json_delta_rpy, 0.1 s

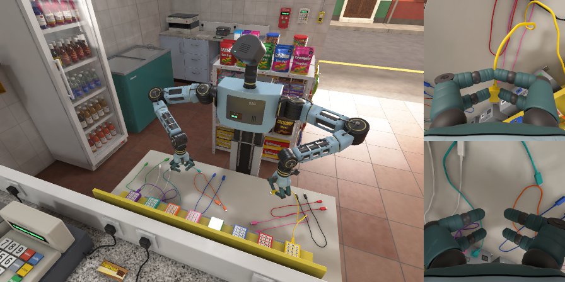R 312 -285 95, 1 0 -100, -59 81 0, 25, tips 19 -21 109, 19 21 109, -19 21 109, -19 -21 109. L 346 246 156, 1 -1 -100, 76 65 1, 0, tips 19 4 106, 19 -5 106, -19 -13 106, -19 13 106. Base. Camera 1124 198 1013, -75 -28 -61, -35 94 0

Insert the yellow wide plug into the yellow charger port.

{"left": {"position": {"x": 17.3, "y": -2.0, "z": -22.2}, "rotation": {"roll": -0.2, "pitch": 0.0, "yaw": 9.5}}}
